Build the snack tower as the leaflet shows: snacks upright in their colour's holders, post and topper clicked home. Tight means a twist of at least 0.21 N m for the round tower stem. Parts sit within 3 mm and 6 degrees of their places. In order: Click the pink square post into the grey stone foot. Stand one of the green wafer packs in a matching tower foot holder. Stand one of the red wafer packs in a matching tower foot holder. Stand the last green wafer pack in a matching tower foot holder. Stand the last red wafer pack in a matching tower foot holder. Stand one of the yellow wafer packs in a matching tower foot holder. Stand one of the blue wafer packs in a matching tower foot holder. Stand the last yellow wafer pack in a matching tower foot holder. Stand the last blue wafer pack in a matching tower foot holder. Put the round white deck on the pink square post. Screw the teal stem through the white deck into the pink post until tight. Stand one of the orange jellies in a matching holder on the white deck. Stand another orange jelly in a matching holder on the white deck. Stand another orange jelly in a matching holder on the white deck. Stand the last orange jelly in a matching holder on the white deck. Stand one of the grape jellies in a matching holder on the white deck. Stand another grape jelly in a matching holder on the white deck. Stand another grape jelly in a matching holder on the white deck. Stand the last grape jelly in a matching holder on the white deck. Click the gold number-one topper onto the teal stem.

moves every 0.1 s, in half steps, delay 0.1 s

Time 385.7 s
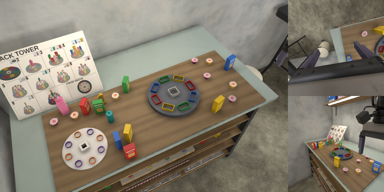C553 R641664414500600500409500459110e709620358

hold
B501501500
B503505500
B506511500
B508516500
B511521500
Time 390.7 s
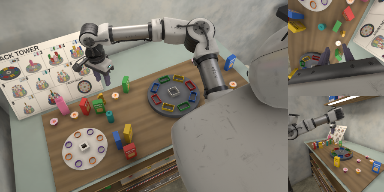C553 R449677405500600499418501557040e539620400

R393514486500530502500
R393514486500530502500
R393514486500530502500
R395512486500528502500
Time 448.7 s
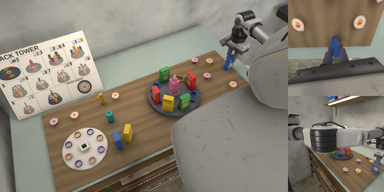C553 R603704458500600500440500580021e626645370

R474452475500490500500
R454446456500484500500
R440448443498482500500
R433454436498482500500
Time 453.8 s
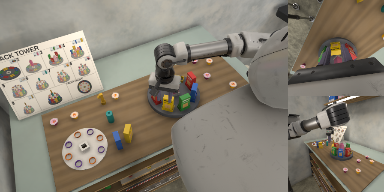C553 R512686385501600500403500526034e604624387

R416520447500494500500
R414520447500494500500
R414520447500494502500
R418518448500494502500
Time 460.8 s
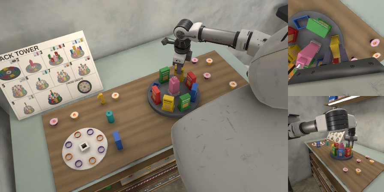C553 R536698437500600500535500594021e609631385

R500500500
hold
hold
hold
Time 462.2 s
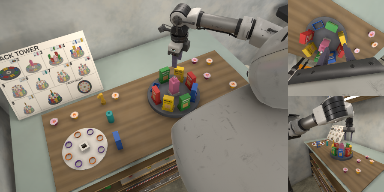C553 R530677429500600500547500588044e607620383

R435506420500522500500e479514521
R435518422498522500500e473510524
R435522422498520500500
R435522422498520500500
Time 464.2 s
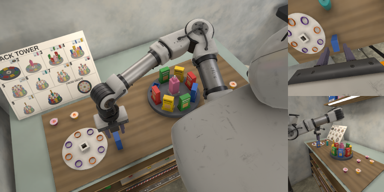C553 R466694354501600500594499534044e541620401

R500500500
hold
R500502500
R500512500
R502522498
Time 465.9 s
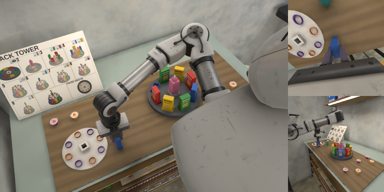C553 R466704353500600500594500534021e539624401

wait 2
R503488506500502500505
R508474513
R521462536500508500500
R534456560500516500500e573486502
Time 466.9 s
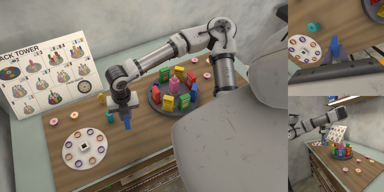C553 R476690372500600500598500519021e559620401

R545458581502520500500e572510492
R547460580502522500500e568530497
R547460582500522500500
R547460582500520498500
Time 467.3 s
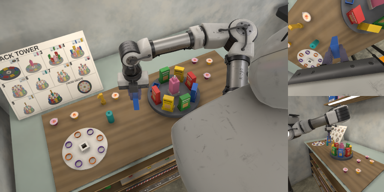C553 R487681390500600500600500503021e575621399

R547460582500520498500
R547462582500520500500
R548476584502520500500
R547496582502520500500
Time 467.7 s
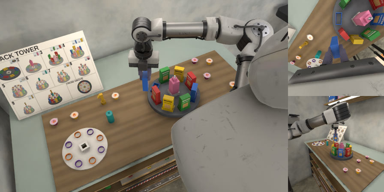C553 R497673408500600499599500487021e585620395

R540532571502520500500
R532564556500522500500
R521576536500520500500
R510574517502516500500e509538507
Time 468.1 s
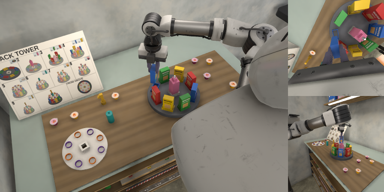C553 R506682422500600499596500472021e591623394

R503554506502510500500
R500534500
R500514500500502500500
R500504500
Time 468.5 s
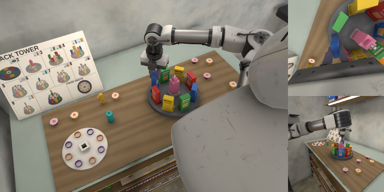C553 R506692423500600500594500466021e592629396

hold
hold
R498504500
R496510501
R496516503
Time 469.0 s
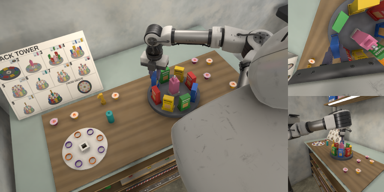C553 R506693423500600500594500465021e592630396

R500520502
R500518500
R500516500
R500510500
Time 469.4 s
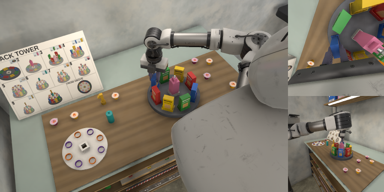C553 R506697423500600500594500465021e591631396

R500506500500500500513
hold
hold
hold
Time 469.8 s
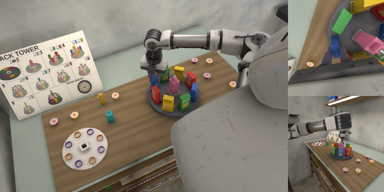C553 R506698423500600500594499465032e591632396

hold
hold
R500484500
R500464500500498500500
R495434495500492500500
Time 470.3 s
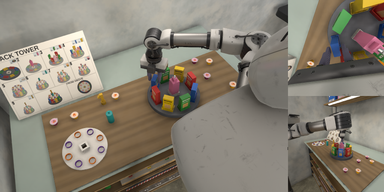C553 R506696424500600500594500466034e591632396

R486414486500486500522
R463422467500480500500
R442446445500476500500
R428482431500474500500
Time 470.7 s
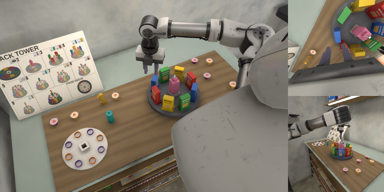C553 R500680418500600500597500477039e589624395

R423512425500474500500
R423530425498474500500
R424536427498474500500e429518524
R424538427500472500500e422522522
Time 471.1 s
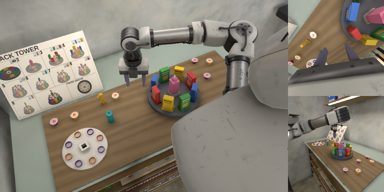C553 R484682403500600500600500497056e576623400

R424540427500474500500
R422538428500474502500
R423538425500474502500
R424538427500474500500
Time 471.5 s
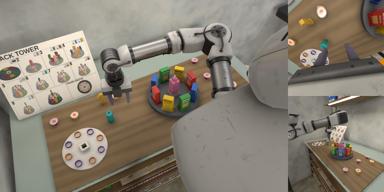C553 R467691387500600500599500517056e557627403

R424538427500474500500
R424538427500474502500
R424536427498474502500
R422536428498474500500
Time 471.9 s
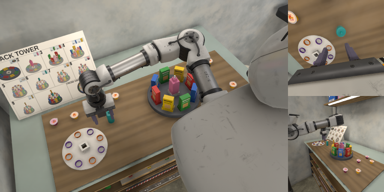C553 R450700370500600500593499536056e536631403

R424536429500474500500
R433534434500476502500
R442528445500480502500
R458520461500488502500
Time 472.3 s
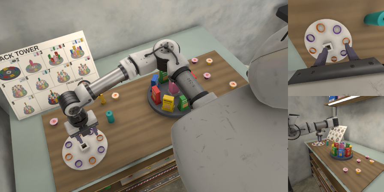C553 R434707356501600500585500553056e516636397

R474512475500494502500
R488504489
hold
R500500502500500500500
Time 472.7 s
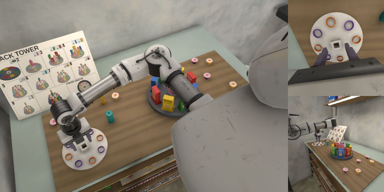C553 R430710351500600500582500557056e508638393

hold
R500502500
R500508500
R502518502
R502526502e503520504
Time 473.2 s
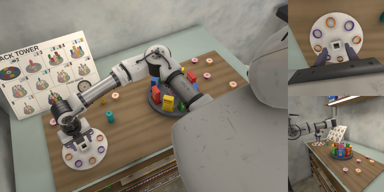C553 R430711351500600500582500557056e508638393

R502530500
R500524500
R500516500
R500508500
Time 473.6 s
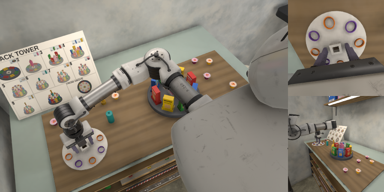C553 R430716351500600500582500557056e508642393

hold
hold
R500500500500500500472
hold
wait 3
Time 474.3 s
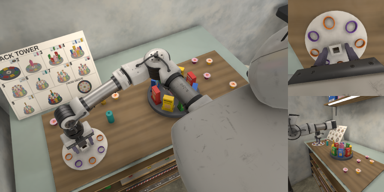C553 R430717351500600500582500557048e508643393

hold
hold
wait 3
R500484500500500500490
R504466501
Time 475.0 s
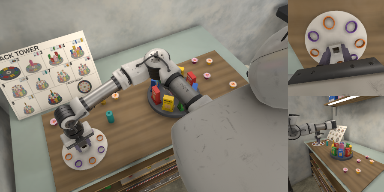C553 R430717351500600500582500557034e508643393

R515440508500502500500
R529420518500504500500
R551420532
R569434545500504500500
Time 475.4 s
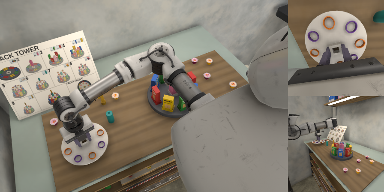C553 R433705353500600500583500555033e512636395

R580450554
R586462555500504498500
R588470557500504498500
R589474559500504498500e603492516
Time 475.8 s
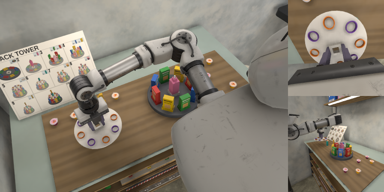C553 R450693364499600500585500553033e532629401

R589476559500504498500e602498511
R589476559500504498500
R589474559500504500500
R591474559500504500500
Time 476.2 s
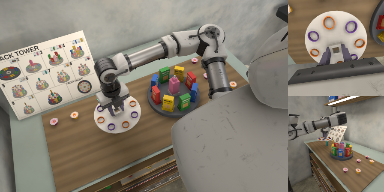C553 R469688377500600500586500551033e555627404

R589474559500504498500
R587474559500504498500
R589474559500504498500
R589474559500504500500
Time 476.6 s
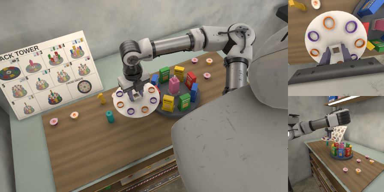C553 R489682390500600500588500548033e578626400

R589474559500504500500e582510467
R587474559500504500500
R589478559500506498500
R586482557
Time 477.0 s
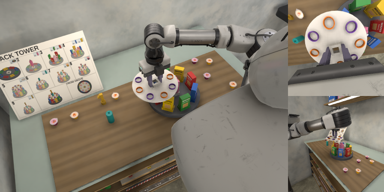C553 R508676403500600500589500545033e597628392

R578496552500504500500
R566510544
R542520527
R518522512
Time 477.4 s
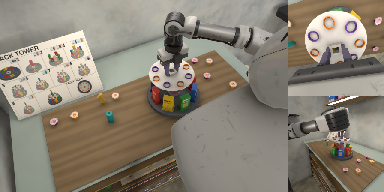C553 R525675414500600499590501543033e609630385

R504514503
R500504502502502500500
hold
R500498500500500500500
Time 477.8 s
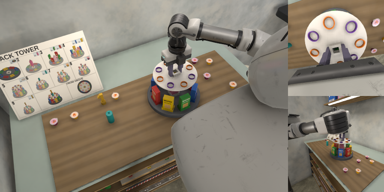C553 R528678416500600500591500542033e611632384

hold
R498500500
R498510500
R500520500
R500520500
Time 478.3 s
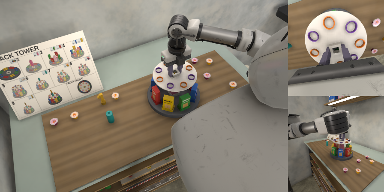C553 R528680416500600500591500542033e611632384

R500516502
R500508500
hold
hold
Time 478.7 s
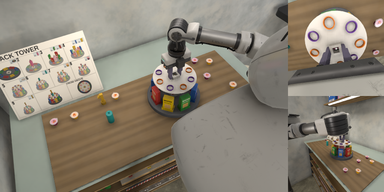C553 R528683416500600500591500542033e611634384

hold
R500506500
R502514500
R502520498
R500520500
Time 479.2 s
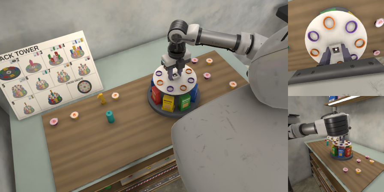C553 R528685416500600500591500542033e611635384

R500516500
R500510500
hold
hold
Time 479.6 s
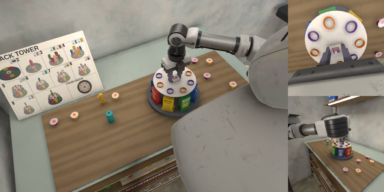C553 R528688416500600500591500542033e612636384

R500500500
hold
R500500500500502500513
hold
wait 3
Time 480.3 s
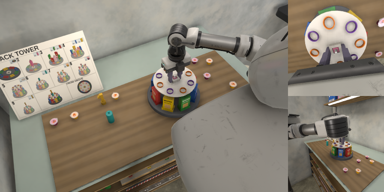C553 R528688416500600500591500541040e612636384

hold
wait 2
R500484500
R500464500500498500506
R496436499500490500500
